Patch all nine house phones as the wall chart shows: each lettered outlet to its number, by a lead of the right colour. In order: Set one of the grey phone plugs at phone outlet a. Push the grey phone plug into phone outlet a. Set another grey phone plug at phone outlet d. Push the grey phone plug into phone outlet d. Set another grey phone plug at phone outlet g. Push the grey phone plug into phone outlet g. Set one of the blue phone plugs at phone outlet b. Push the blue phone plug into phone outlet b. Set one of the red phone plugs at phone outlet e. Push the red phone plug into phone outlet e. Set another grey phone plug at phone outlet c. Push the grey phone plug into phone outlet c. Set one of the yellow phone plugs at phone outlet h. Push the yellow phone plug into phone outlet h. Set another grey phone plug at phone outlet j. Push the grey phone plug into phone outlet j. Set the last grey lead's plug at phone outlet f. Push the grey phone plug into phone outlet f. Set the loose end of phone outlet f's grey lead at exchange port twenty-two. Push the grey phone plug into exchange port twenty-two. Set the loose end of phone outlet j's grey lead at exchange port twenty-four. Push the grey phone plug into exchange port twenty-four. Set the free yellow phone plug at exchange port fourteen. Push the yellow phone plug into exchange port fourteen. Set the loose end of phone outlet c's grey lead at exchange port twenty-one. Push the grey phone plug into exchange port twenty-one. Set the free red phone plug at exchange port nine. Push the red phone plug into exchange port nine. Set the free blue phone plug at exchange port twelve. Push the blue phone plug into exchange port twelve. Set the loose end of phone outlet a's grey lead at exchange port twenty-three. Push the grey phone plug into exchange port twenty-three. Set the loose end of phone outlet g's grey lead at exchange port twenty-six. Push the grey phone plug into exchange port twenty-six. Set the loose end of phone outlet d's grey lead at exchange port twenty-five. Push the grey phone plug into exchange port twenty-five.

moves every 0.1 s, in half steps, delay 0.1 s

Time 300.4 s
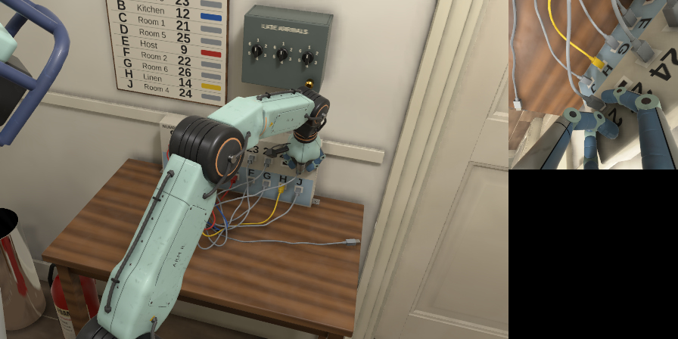C535 R543673505507594534515465593033t500525609i524509642m477507640e485604415

Ri498500502m512506501
Rm511506501
Rt500500501m504508502
Rm494509504
Rt500500502m487508505
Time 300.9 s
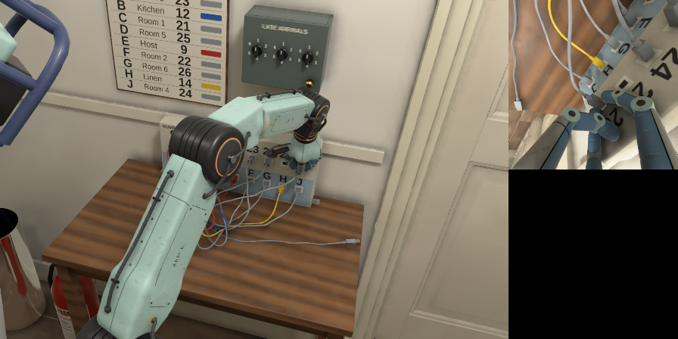C535 R543673504507594534516465592026t500525607i521510645m489509644e485604415

Rt500500502m485504504
Rt500500502m486501502
R501500501500500500500t500500502m489500500
R492504485510506498500m493503498
R481508464523514499500m497506498
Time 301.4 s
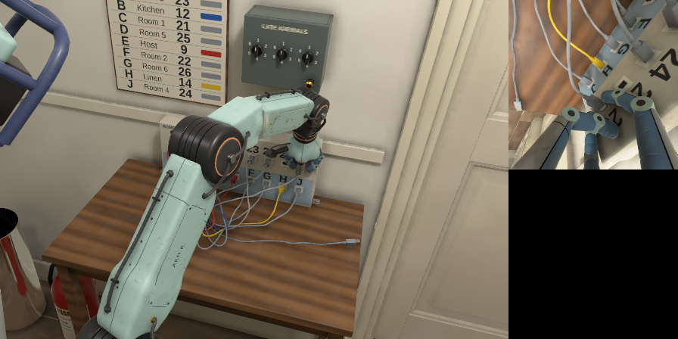C535 R542673505507594534516465592034t500526610i521510645m475508646e485604415

R481506464520512499500i500501501m504503499
R492502482i499501501m507501501
Ri499501501m507499502
hold
Ri495497501m505498501
